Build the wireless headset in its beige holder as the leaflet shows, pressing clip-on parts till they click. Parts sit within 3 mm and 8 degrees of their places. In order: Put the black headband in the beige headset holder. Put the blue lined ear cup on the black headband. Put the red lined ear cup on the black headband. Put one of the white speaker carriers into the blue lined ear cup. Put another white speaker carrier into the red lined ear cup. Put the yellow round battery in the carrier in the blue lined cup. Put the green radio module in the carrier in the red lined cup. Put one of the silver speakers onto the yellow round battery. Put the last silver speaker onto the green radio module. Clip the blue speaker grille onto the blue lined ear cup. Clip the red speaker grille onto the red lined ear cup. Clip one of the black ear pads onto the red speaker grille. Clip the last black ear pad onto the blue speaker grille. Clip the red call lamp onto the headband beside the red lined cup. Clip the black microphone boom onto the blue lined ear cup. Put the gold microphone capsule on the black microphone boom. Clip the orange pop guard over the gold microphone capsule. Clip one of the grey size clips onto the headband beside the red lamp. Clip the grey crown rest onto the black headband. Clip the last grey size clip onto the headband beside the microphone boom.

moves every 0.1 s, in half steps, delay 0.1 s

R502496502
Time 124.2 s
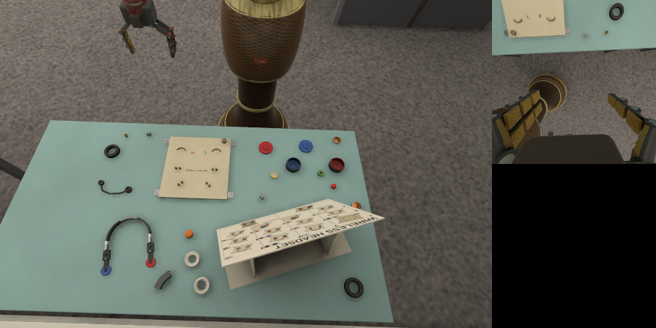C562 R425655445501600500400500503132e480506487

B502500500
B506501500
B512503500
B518505500
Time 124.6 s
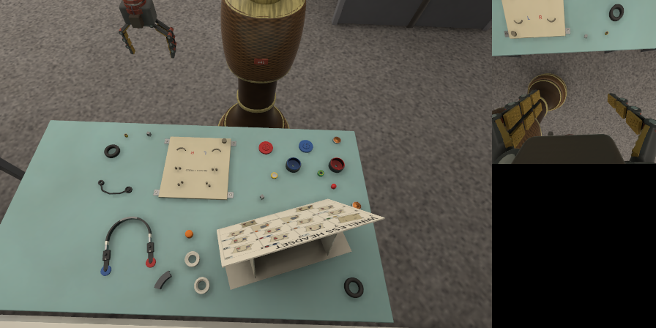C562 R425655444501600500400501503132e480506486

B524506500
B529507500
B534508500
B538509501
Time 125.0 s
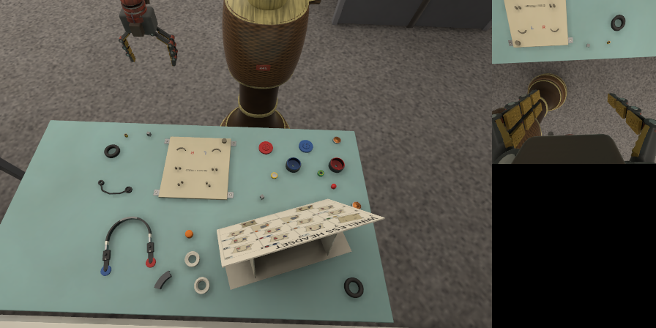C562 R428655433501600500400501503132e482506477

B541510501
B543510500
B545511500
B546511501
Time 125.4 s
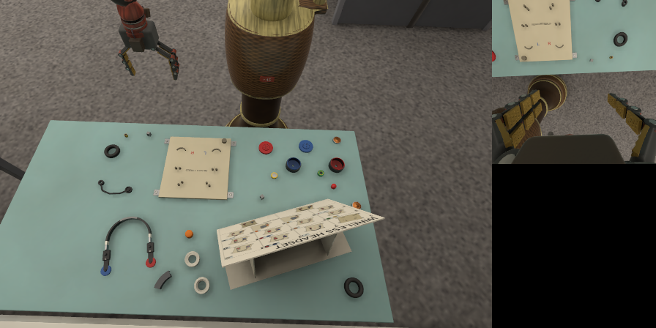C562 R431655416501600500400501503132e485506461

B546511501
B544510500
B542510500
B539509500
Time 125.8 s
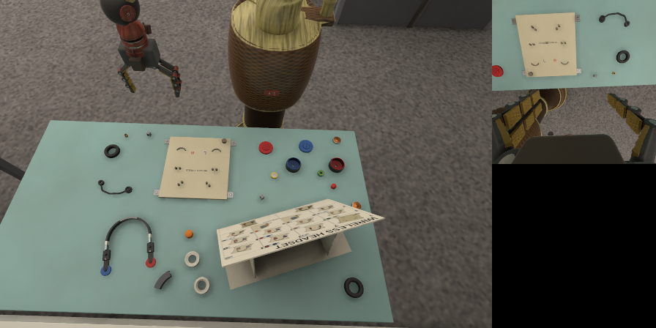C562 R435655398501600501400501503132e489506442

B535508500
B531507500
B526506501
B520505501
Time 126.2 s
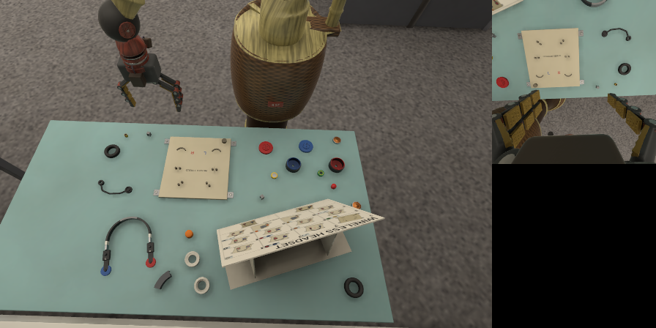C562 R438655384501600501400501503132e492506428

B514504500
B508502500
hold
hold
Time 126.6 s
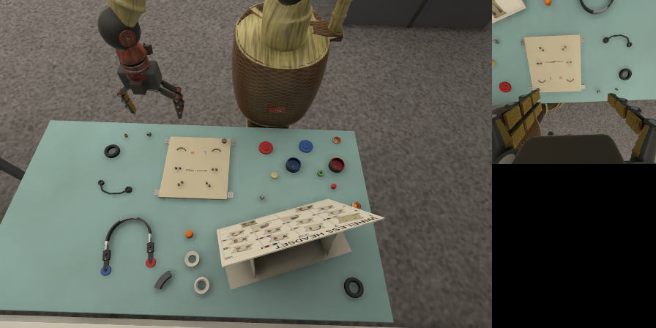C562 R440655378501600501400501502132e494506421

hold
hold
hold
R491514475500504500460
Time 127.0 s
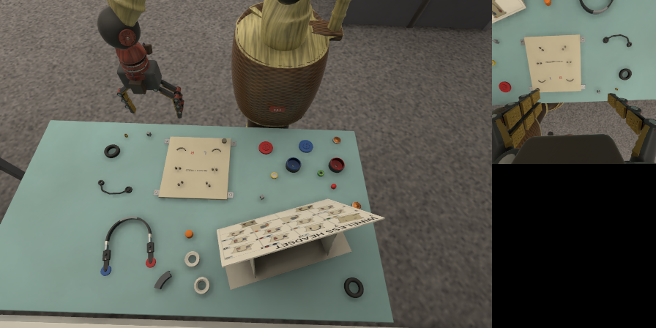C562 R439655379501600500400501502132e493506421

R479532453500512500460
R470546436500522500460
R469548432498530500500
R472544438498536502500
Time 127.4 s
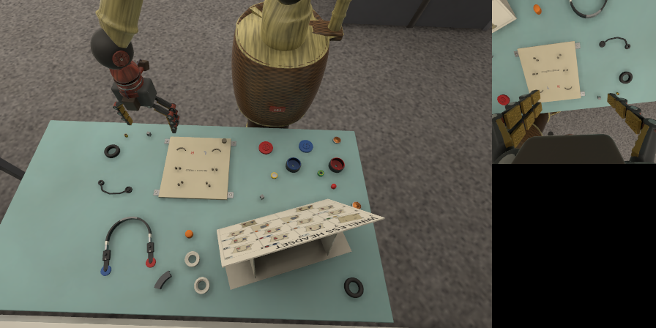C562 R435662369501600501401501514129e488512414

R477538443498538502460
R478532447496538503460
R478532449496536503460
R479532451498536502460
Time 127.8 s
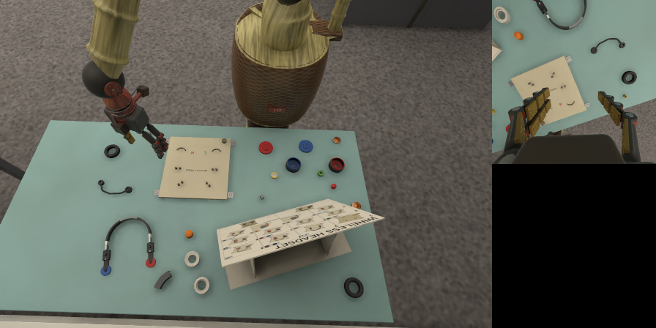C562 R429671357501600501408501539096e482522405

R479532453498538500460
R479532453498538500460
R480530455498536502460
R480530455498536502460
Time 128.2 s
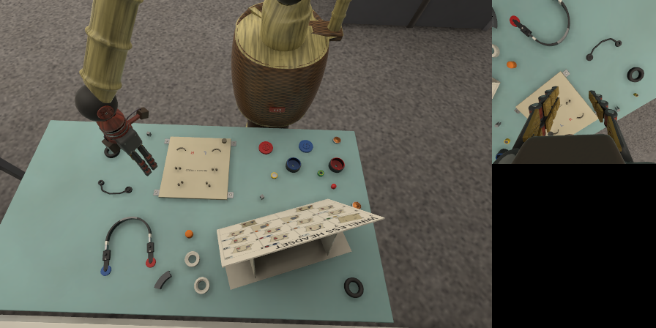C562 R425679346501600501422500562060e477531397

R482530455498536502468
R482532455498538500500
R479532453498538500500
R477532451498536502500
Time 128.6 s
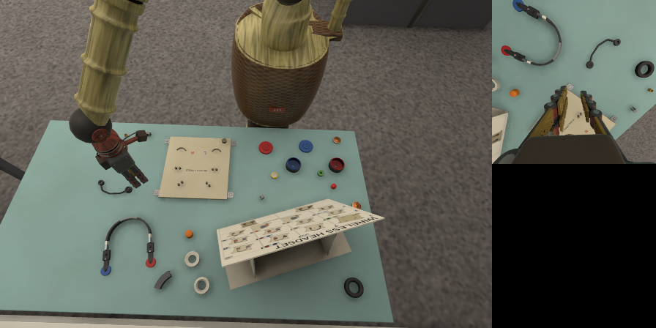C562 R420686337501600501441500581024e473541391

R478534449498536502500
R478536447498536500500
R475538442498538500500
R472546438498538502500
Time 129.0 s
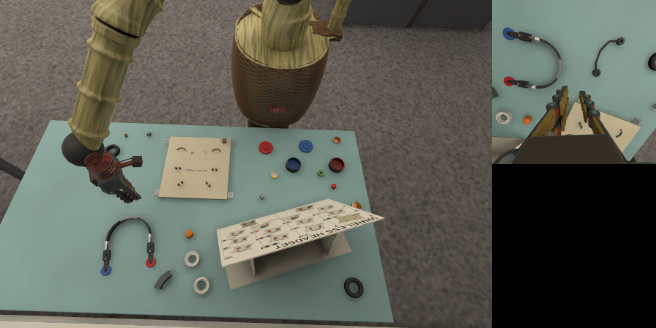C562 R415694325501600501463500593023e470553384

R472552436498534502500
R478554447498522502500
R485548462
R492528481
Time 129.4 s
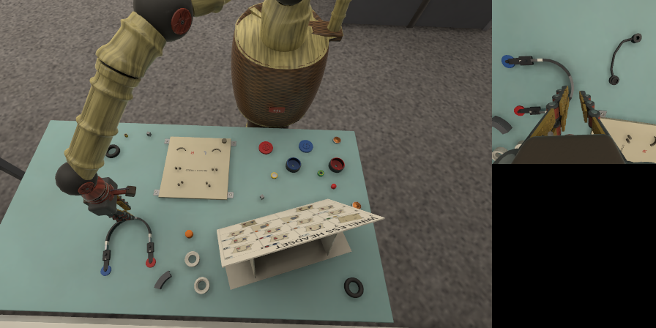C562 R410705313501600501483499599023e467572377

hold
hold
R503492504498500500500
hold
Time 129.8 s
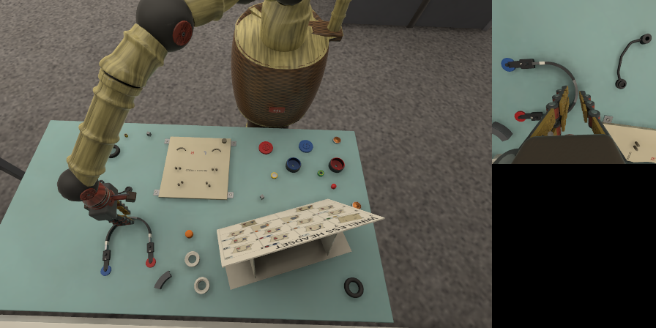C562 R409708311500600501483499599023e467577376

R500498502
hold
hold
R505492503
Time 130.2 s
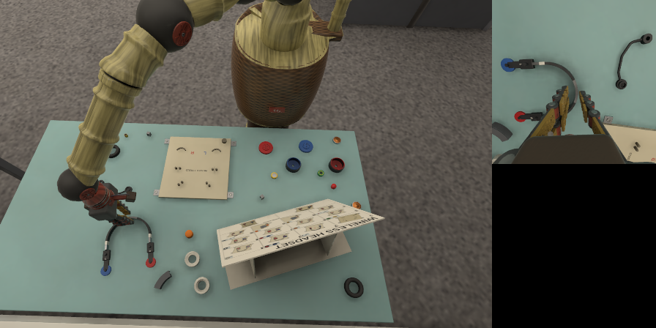C562 R409708311500600500483500599023e466577376

R505490503
hold
hold
hold
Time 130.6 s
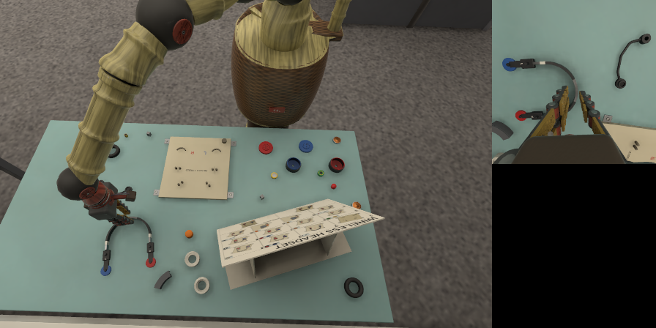C562 R409707312500600500483500599023e467576376

hold
R498512509
R494526511500498500500
R496536511
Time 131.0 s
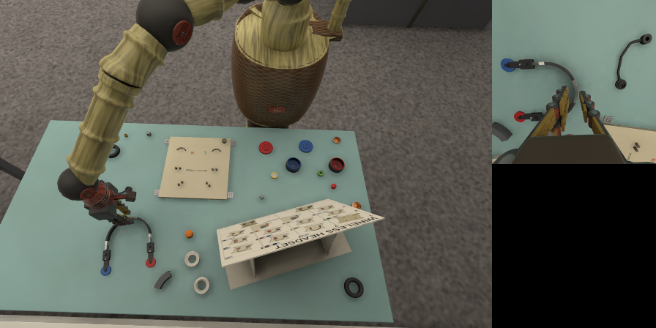C562 R409709312500600500483500599023e466577376

R498528502
R504516501
R504500501
hold
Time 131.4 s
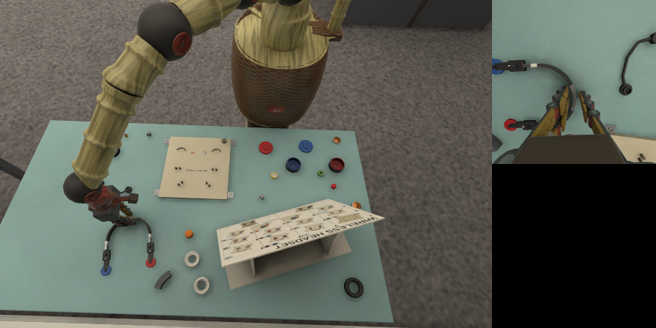C562 R408715313500600500482500598023e465583376

R503494504498500500477
hold
hold
hold
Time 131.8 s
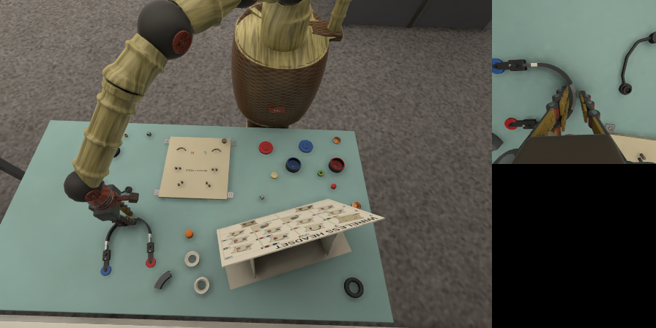C562 R408715313500600500482500598023e465582376

hold
hold
hold
hold
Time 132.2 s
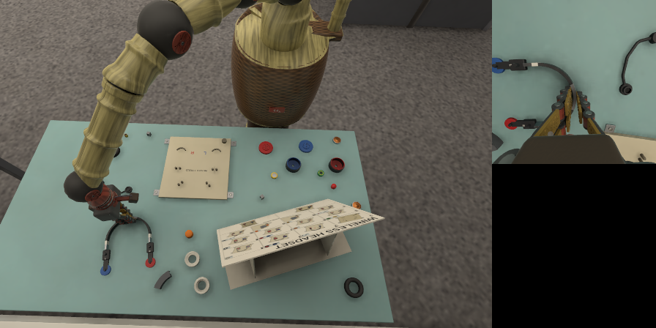C562 R408715313500600500482500598009e465582376

hold
hold
hold
hold
R502472502
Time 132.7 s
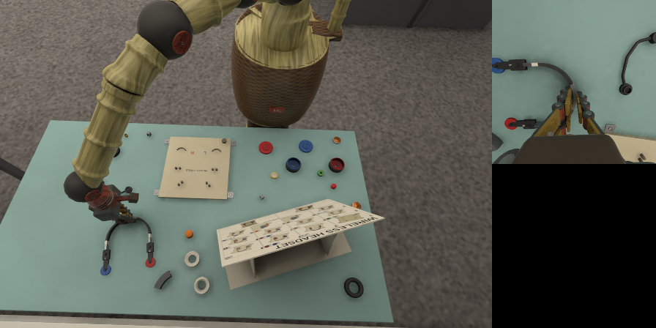C562 R408715313500600500482500598008e465582376

R505448503500498502500
R516434509500486502500
R534446518502470500500
R545462524502448500500
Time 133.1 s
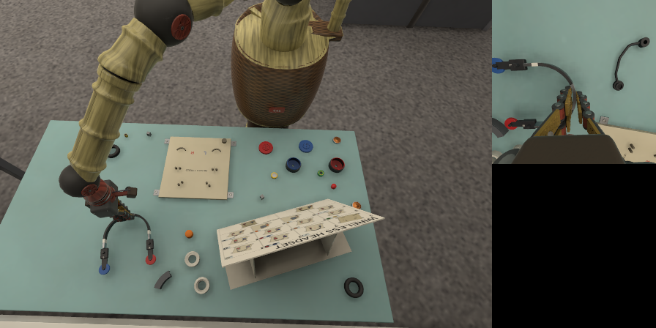C562 R410706314499600500476500597008e467574377

R549476526502432500500
R552488527500424498500
R549492526500424498500
R547494524502424500500
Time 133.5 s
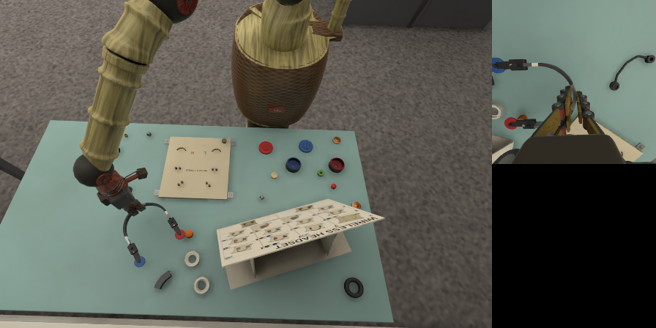C562 R420702319500600500434500575008e471563378

R545496524502424500500
R542496521500422500500
R541496523500422500500
R540494521500422500500
